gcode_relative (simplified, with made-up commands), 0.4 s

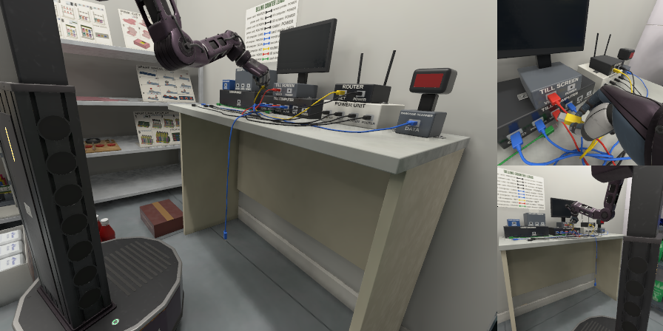R 534 -291 962, 56 8 -83, 16 -99 2, 3, tips 13 29 104, 13 51 105, 6 38 52, -9 35 47, -18 35 43. Base. Camera -300 -776 939, 80 51 -31, 55 -83 6

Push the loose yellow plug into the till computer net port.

G91 G1 X-16.0 Y-65.9 Z-0.2 A1.0 B-0.3 C-15.4 S0.0
